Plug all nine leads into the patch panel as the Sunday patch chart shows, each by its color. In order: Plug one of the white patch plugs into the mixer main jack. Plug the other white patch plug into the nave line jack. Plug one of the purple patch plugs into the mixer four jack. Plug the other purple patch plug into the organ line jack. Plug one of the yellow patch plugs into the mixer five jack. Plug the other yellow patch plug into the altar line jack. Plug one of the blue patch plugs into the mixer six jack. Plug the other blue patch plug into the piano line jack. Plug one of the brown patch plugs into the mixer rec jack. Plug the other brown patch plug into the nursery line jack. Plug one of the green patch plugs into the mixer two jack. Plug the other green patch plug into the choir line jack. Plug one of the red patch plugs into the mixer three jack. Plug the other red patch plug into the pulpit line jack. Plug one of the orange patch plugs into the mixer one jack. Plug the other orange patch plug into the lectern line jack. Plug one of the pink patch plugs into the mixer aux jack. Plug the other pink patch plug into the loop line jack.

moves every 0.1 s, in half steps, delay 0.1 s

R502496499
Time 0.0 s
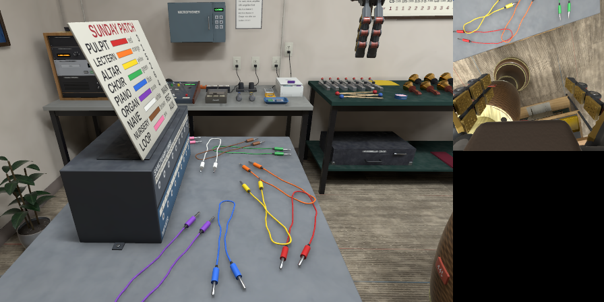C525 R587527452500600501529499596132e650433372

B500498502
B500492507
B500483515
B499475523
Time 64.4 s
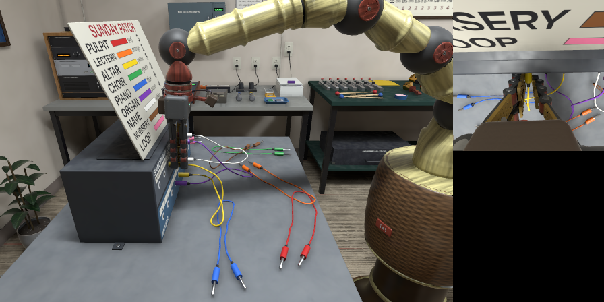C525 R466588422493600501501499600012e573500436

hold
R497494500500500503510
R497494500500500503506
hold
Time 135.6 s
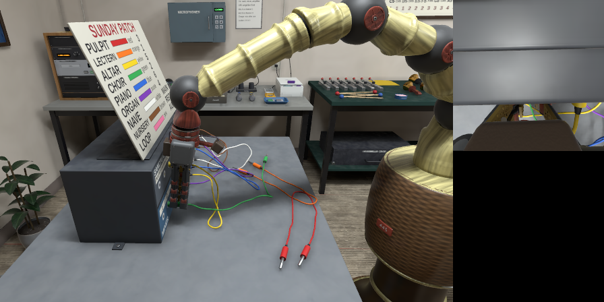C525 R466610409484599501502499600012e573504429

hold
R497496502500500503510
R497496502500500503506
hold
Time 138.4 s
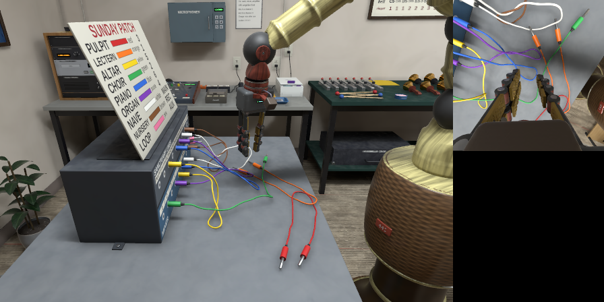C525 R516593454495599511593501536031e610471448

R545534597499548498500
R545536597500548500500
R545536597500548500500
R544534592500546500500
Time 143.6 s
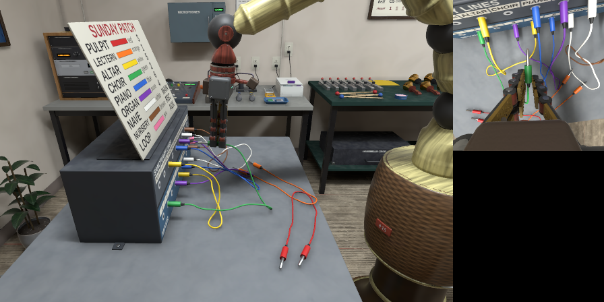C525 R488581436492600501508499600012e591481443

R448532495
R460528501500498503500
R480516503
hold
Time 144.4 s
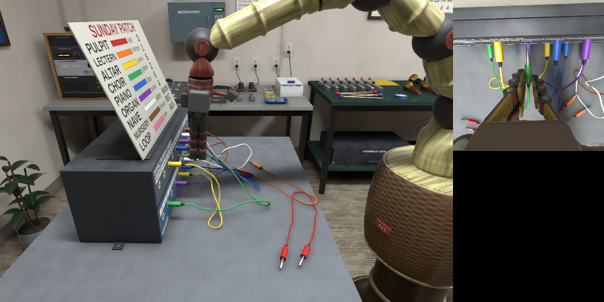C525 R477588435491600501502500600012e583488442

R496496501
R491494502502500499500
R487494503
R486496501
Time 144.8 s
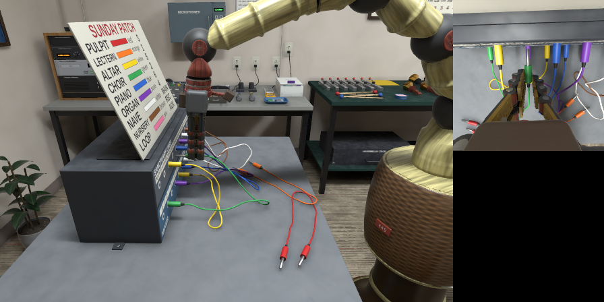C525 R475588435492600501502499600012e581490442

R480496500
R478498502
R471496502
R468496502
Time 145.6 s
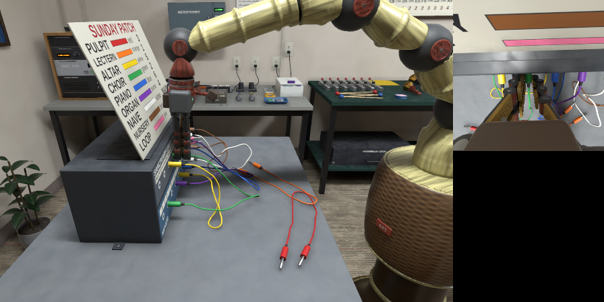C525 R466588435495600501502499600012e571501442

R478496502499500508500
R486496501
R491496502
R496496501
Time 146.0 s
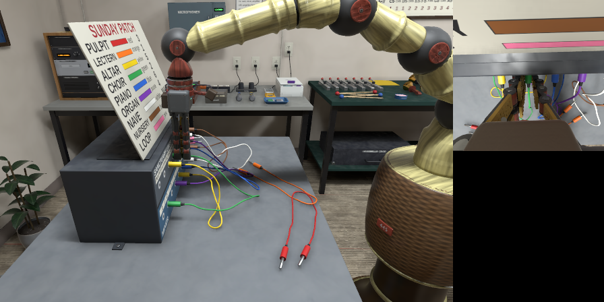C525 R466588435495600501502499600012e572500442

hold
R496494501
hold
hold
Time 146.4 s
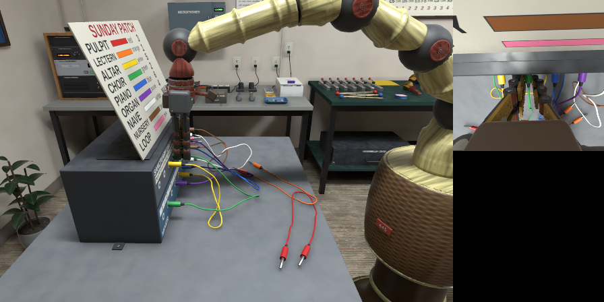C525 R466588435494600501502499600012e573499442

R496494501501500504510
R496494501501500504506
hold
hold
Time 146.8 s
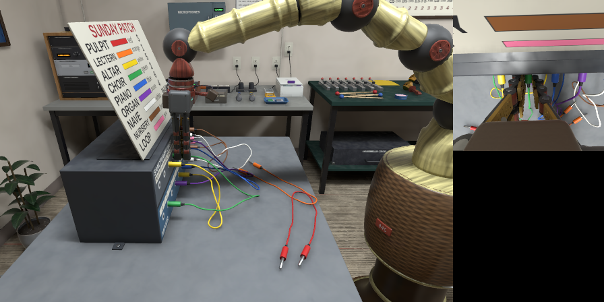C525 R466588435494600501502499600012e573499442

hold
R501496502
R508482501
R514458499
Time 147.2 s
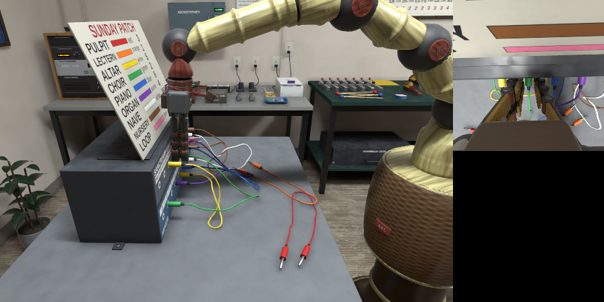C525 R465588436493600501502499600018e574497442

R533454490498490501514
R559470474500476503500
R580494460500464503500
R589508451500456503500
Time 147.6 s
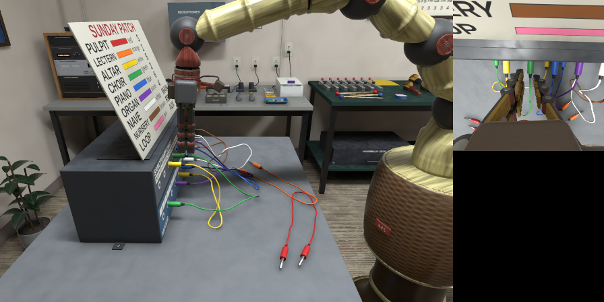C525 R473582432491600500490499600018e584486441

R590518450500452503500
R589520451497452502500
R589520451497454502500
R589520451498454501500
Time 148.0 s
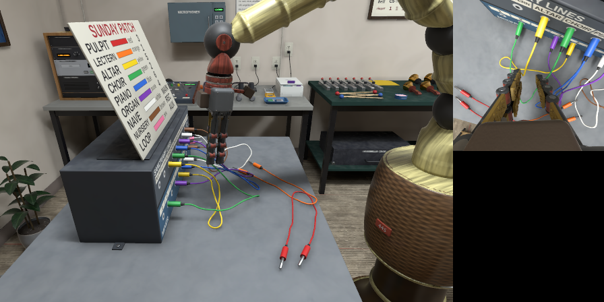C525 R492586422489599496457499590032e598477438

R588522446498454501500
R582524443496456501500
R577528440496458501500
R571530434497460500500
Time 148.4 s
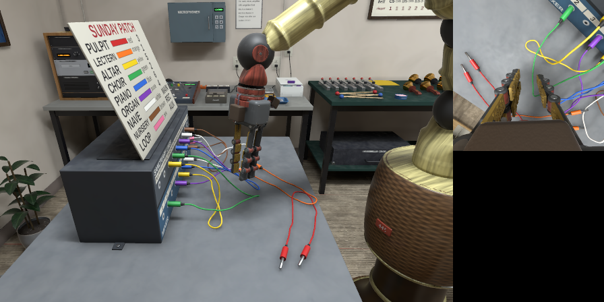C525 R510592410489599491430499572032e608472436

R564532429497462500500
R558534424497464500500
R551536422496468501500
R544538420496470501500
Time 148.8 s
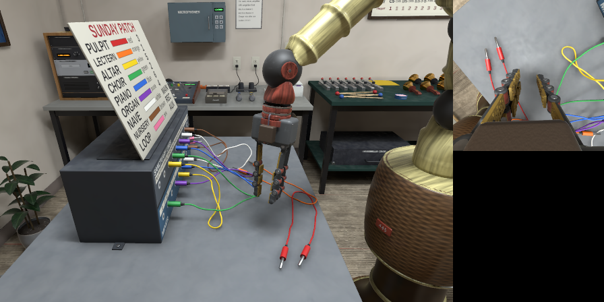C525 R523600394492599487413499550032e611472430

R533534426497476500500
R524528440497482500500
R514516463497490500500
R506504485
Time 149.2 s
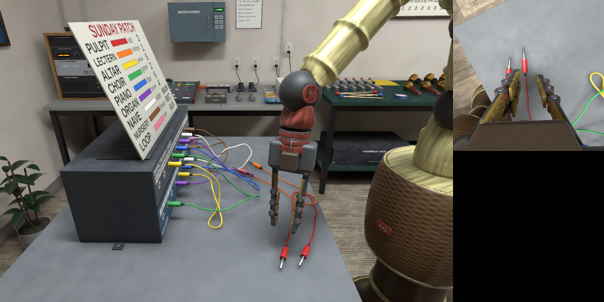C525 R530607380494599485406500535032e610475424

R502496499
hold
hold
hold
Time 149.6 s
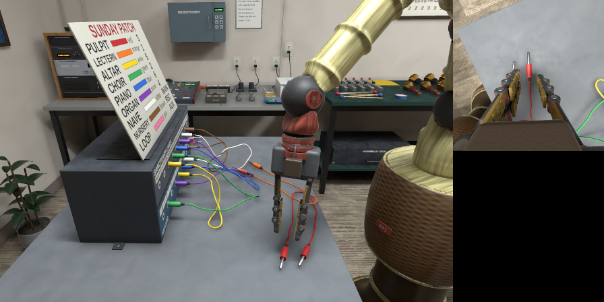C525 R530607379494599484406500535032e610475424

hold
hold
R501494504
hold
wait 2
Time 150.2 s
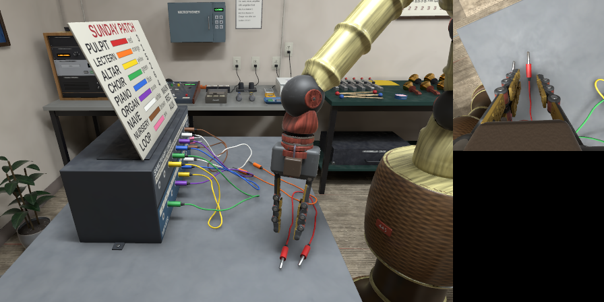C525 R530607379494599484406500535032e610475424

R502518503
R501538504
R502550506
R499546506498502501500
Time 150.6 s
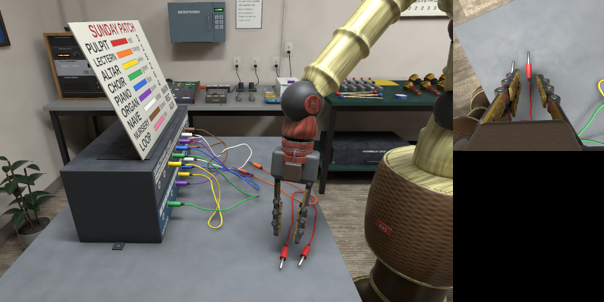C525 R530613379494599484406500535032e607478423

R502540506
R502528503
R502514503
hold
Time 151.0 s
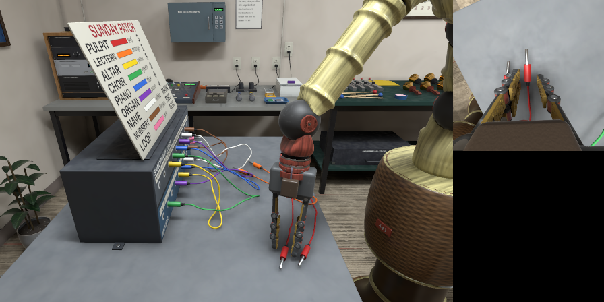C525 R530621379494598484407500536032e604481422

R501500502500500500468
hold
hold
hold
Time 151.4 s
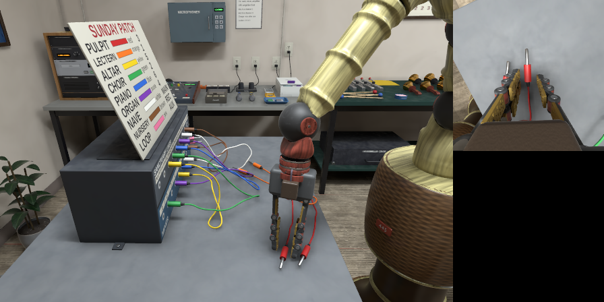C525 R530621379494599484407500536032e604481422

hold
hold
hold
R501498504
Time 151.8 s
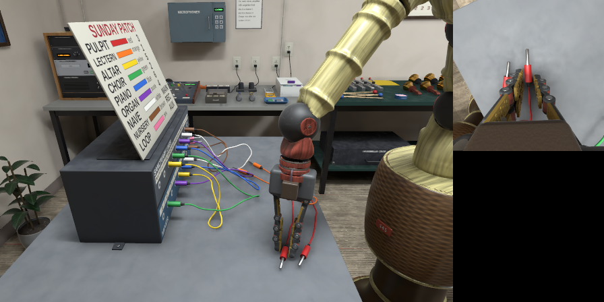C525 R530621379494599484407500536013e604481422

hold
hold
hold
hold
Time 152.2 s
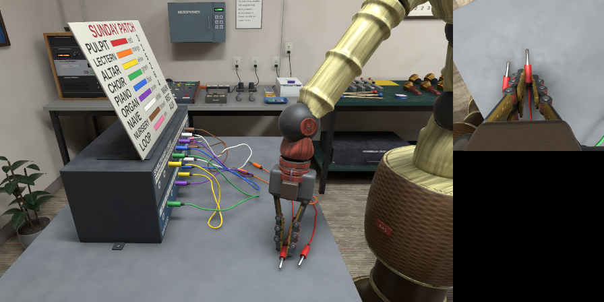C525 R529621379494598484407500536012e604481422

R501470502501502502500
R500442503502508503500
R484420512506526511500
R466420524511544517500
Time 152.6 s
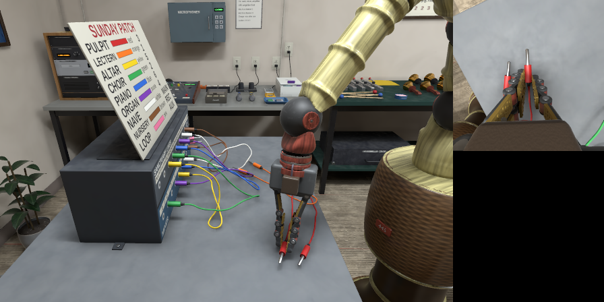C525 R529614380491599485408498540012e609476424

R443432534515556519500
R425448541518560519500
R415456547519560518500
R413458548522560518500
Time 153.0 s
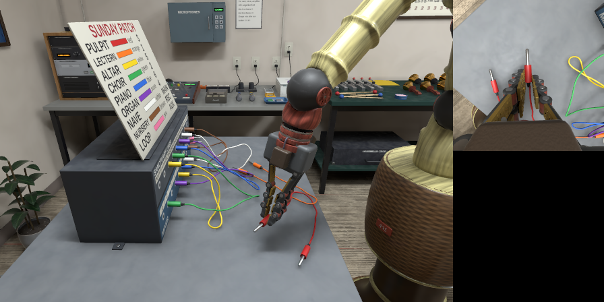C525 R516601387475597502432481571012e610475423

R413456551524558517500
R414458549525558513500
R411460549526558510500
R411464549525556509500
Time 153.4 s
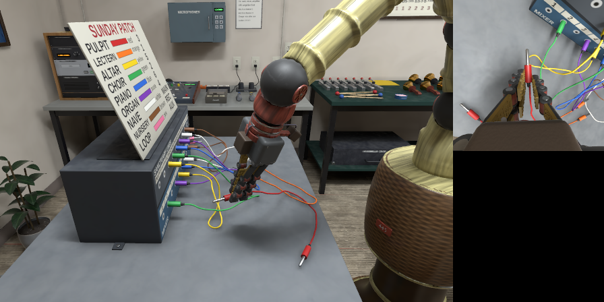C525 R498593397473592529469464588012e599483417

R418484554523550507500
R430506560521542504500
R454536561514526502500
R475558555507512502500
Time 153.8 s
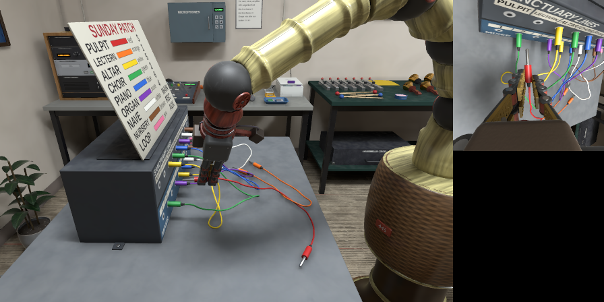C525 R481591407484585549500450587012e583498414

R490566551
R491566547
R489560541
R489548534
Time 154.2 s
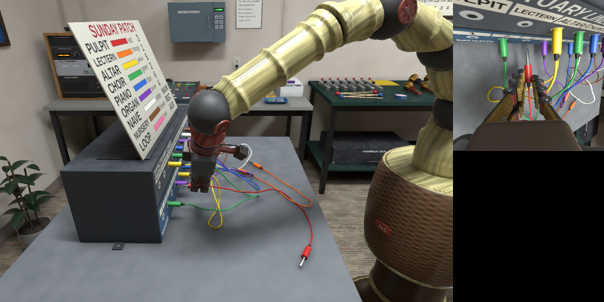C525 R478605417485584552503448586012e578504416

R492524519
hold
hold
hold
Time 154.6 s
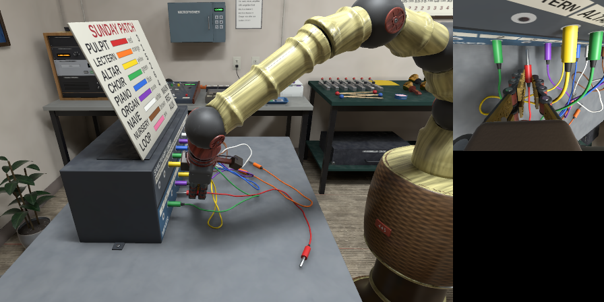C525 R476610420484584551503448586012e577505417

hold
hold
hold
R502498503
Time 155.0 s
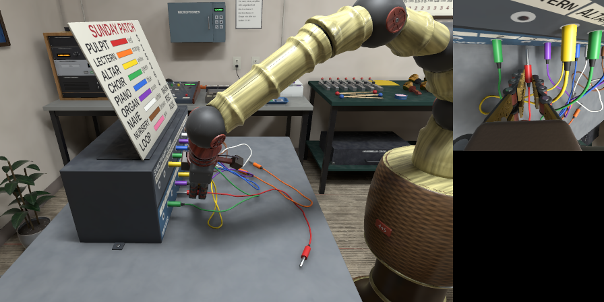C525 R476611420484584551503448586012e577505417

R502498503
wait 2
R494496502
R487496500501500502500
R484498500
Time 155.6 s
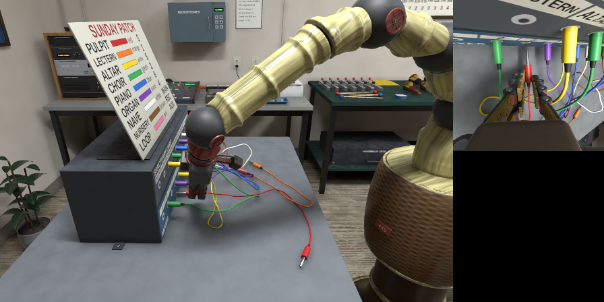C525 R475611420484584552503448585012e576507417

R484498502
R480496503
R475494504
R471498505
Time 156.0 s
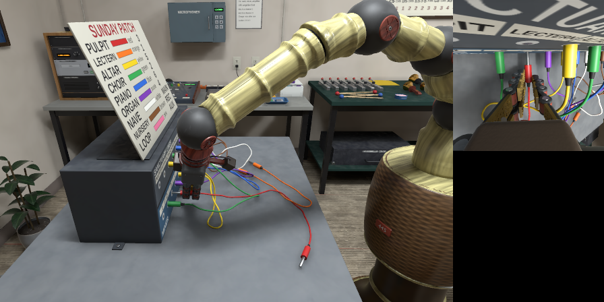C525 R471611420484584552503448585012e573510416

R468498505
R465498504
R461498505
R467498506
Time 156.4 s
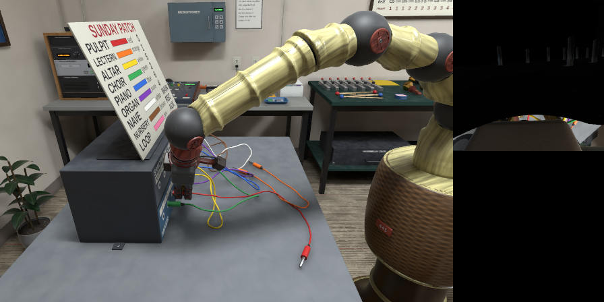C525 R466611420486584552503448585012e569517416

R471498505
R478498504499496508500
R488498504
R492498503
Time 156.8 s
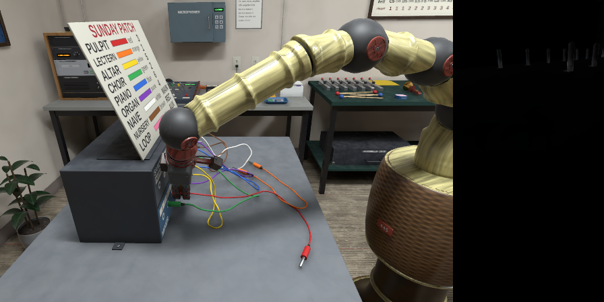C525 R466611420486584552503448585012e568518416

R497496502
hold
R495496504
hold
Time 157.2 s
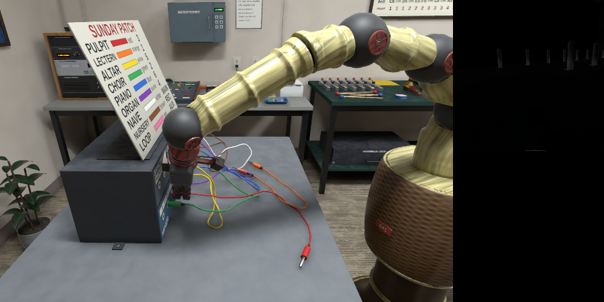C525 R466611420485584552504448585012e569516416

R495496504
R495496504500498503510
R495496504500498503506
hold
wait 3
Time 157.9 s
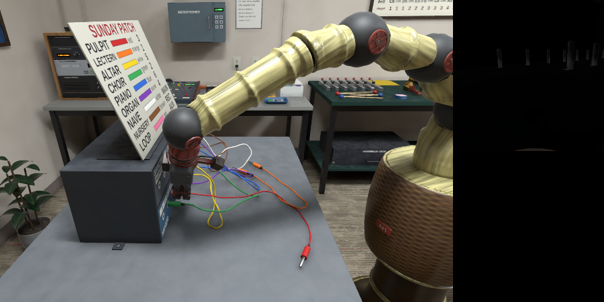C525 R466611420485584552503448585012e570515416

hold
hold
R504494499
R511474489
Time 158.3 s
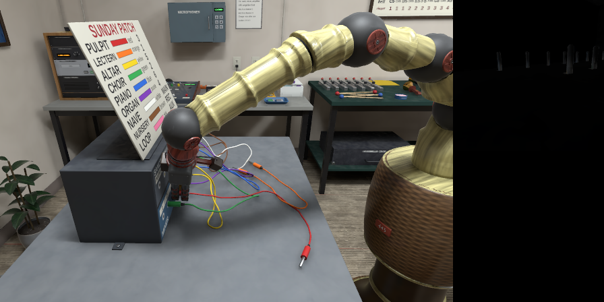C525 R465611421484584552503448585019e570515416

R518458478
R529444469
R538440468500500500513
R539426472
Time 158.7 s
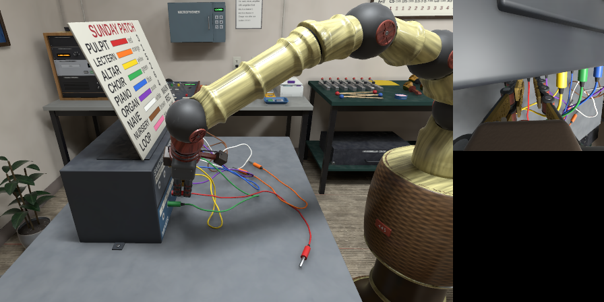C525 R469603415483584552503448585019e575507414

R537414476497496500500
R536404482492488499500
R542406482488478497500
R564438475482466496500
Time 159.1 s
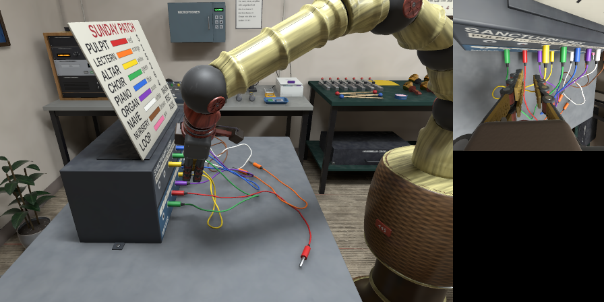C525 R477585410480586548498451587024e587492416

R588480464479458496500
R599514458479458493500
R596528457480458490500
R592540458480460490500
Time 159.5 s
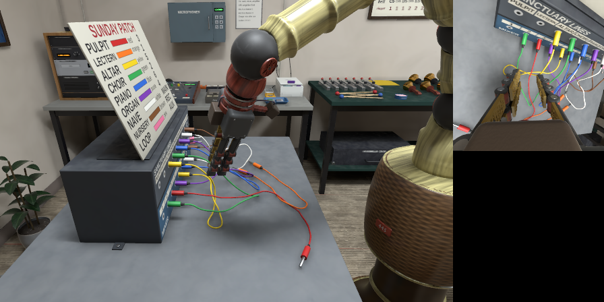C525 R495582402471591528470463588031e605476422

R590544460481460489500
R590544460482460486500
R590544460482460486500
R590544460482462486500
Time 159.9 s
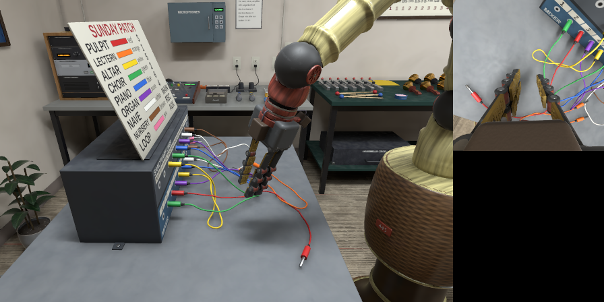C525 R514592393473596508443477579031e616471426

R589544461483462485500
R588544459485460484500
R585544459486460483500
R571536464488466484500
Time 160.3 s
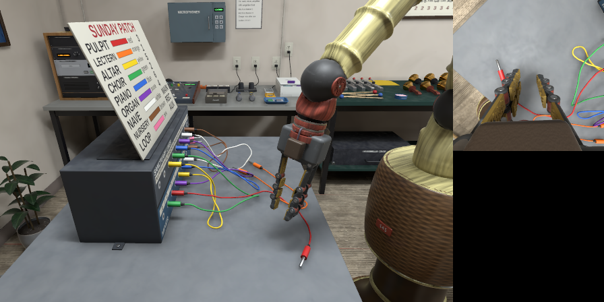C525 R533602384482598492421491560032e620470427

R553526474490474487500
R530512487
R510502497498496497500
hold
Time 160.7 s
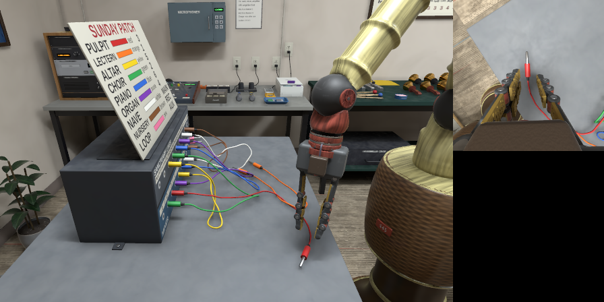C525 R543607379491598485412499548031e620471426

hold
hold
R502518503
R501538504
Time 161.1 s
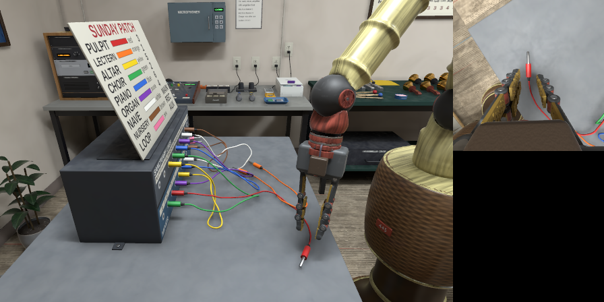C525 R542607379491598485412500548032e619471426

R502550506
R501546504500502500500
R501538504
R502530503
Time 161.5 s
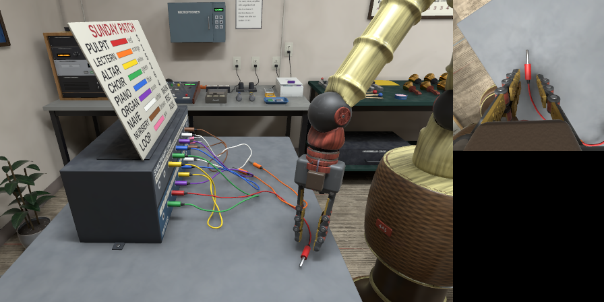C525 R542618380492599485413500549031e614475423

R502516503
hold
R501500502500500500468
hold
